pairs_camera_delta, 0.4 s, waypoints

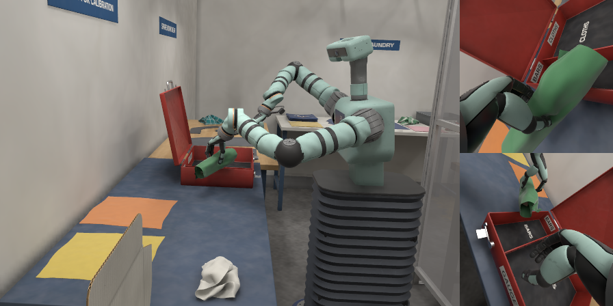R 114 -60 1822, 4 97 26, -92 14 -37, 23, tips 12 21 104, 18 57 105, 3 58 105. L -54 29 1617, -3 97 23, 80 16 -58, 21, tips 13 -21 105, 17 -54 105, 4 -56 106. Base. Camera 528, 4 -97 -23

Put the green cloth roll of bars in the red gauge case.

R: position x=+1 y=+0 z=-1 rotation rx=+0.1 ry=+0.0 rz=+0.0 thumb thumb_x=+0 thumb_y=+0 thumb_z=+0 index index_x=+0 index_y=+0 index_z=+0 middle middle_x=+0 middle_y=+0 middle_z=+0 | L: position x=+1 y=-3 z=-2 rotation rx=+0.0 ry=+0.0 rz=+0.1 grip=-15 thumb thumb_x=+4 thumb_y=-40 thumb_z=-20 index index_x=-1 index_y=+25 index_z=-11 middle middle_x=+0 middle_y=+14 middle_z=-7 | base forward=+0 left=-3 turn_left=+0.0
